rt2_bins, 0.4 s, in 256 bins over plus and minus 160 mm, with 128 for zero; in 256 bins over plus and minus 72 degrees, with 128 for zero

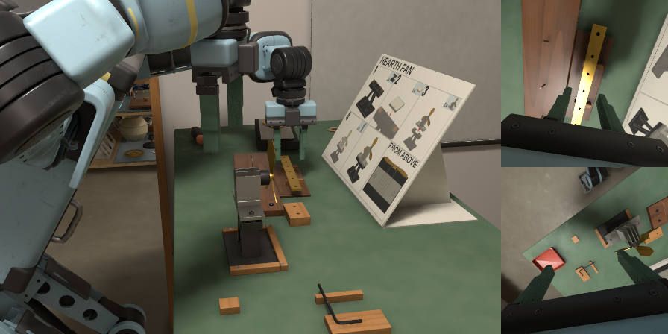R 344 -342 255, 0 0 -100, 34 94 0, 110. L 525 92 66, -1 -1 -100, 100 -8 -1, 45. Base. Camera 295 -996 440, 12 93 -34, 99 -13 -2

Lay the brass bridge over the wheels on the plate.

0 128 128 128 128 128 128 0 127 128 102 128 128 128 152 128 128 128
